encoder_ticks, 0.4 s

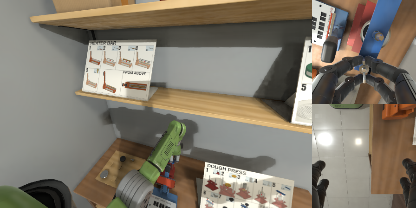R joints 70 -20 90 44 117 152 45, 219 -583 233, 0 0 -100, 100 3 0, 126, tips 18 -74 147, 18 74 147, -18 74 147, -18 -74 147. L joints -17 2 85 18 131 134 -13, 540 54 229, 0 0 -100, 95 33 0, 0, tips 18 6 146, 18 -8 146, -18 -6 146, -18 8 146. Torso joints 749. Base. Camera 120 25 862, 82 28 -49, 32 -95 0
2849,1825,3071,2548,3378,3773,2557,126,18,-74,147,18,74,147,-18,74,147,-18,-74,147,1852,2068,3020,2257,3535,3567,1899,0,18,6,146,18,-8,146,-18,-6,146,-18,8,146,749,0,0,2048

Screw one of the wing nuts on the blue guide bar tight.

2848,1824,3070,2549,3378,3772,2557,126,18,-74,147,18,74,147,-18,74,147,-18,-74,147,1855,2069,3078,2166,3578,3505,1345,0,18,-8,137,18,16,133,-18,17,133,-18,-16,133,749,0,0,2048
